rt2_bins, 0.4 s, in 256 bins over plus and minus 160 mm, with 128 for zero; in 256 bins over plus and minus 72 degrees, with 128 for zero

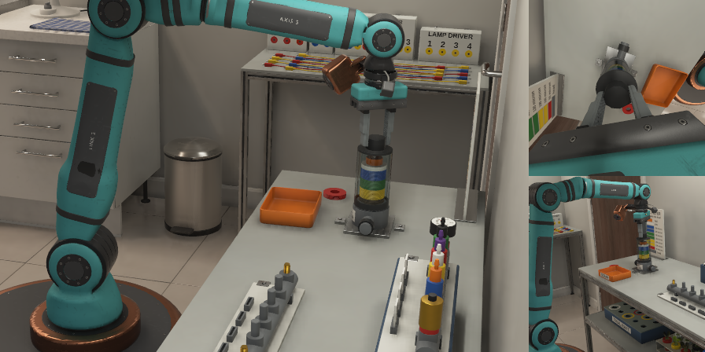R 686 202 202, 0 0 -100, -77 -64 0, 41. Camera 1161 -1556 767, -36 87 -34, 92 39 2

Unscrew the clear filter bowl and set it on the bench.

0 128 128 128 128 127 203 182
